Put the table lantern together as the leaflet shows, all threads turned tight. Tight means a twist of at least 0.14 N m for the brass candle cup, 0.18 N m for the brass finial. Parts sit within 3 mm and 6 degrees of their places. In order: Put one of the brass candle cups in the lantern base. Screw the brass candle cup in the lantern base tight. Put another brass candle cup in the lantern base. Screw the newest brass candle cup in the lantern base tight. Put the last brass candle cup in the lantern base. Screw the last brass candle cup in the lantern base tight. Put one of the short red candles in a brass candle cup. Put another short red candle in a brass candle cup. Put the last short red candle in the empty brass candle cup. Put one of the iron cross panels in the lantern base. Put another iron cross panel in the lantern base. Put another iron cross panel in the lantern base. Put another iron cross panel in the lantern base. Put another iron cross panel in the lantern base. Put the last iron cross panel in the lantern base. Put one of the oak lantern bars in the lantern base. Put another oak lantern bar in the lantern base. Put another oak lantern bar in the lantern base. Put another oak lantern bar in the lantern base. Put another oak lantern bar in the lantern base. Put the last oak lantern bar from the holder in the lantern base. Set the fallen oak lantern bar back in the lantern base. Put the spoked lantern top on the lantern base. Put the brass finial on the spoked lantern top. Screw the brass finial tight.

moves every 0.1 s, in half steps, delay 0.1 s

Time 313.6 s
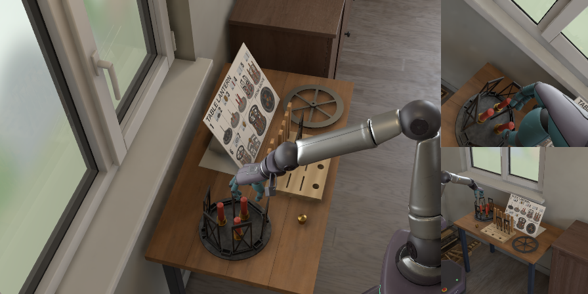C550 R502845492500600500404500527044t515518624i524577626m506576626r490540566l478539559e608754481

R390504537e409560542
R396532555e408574546
R407560571e411586549
R418576574e418590546
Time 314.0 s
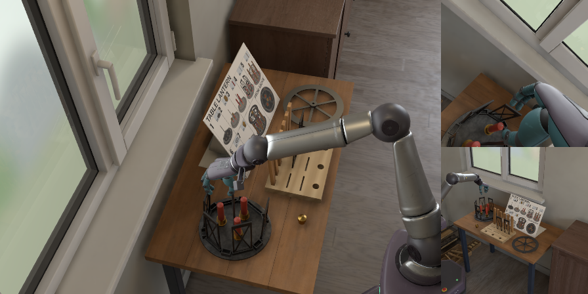C550 R481843497500600499404501527044t515518624i524577626m506576626r490540566l478539559e593764488

R443568560e440574535
R466548538
R487524518
hold
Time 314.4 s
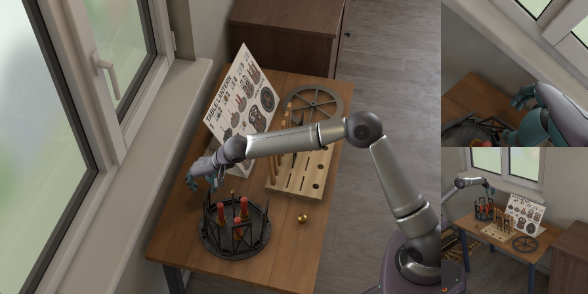C550 R469855507501600499404501527044t515518624i524577626m506576626r490540566l478539559e581777495

hold
hold
R502514501t500506500i500494500m500494500
R500526500
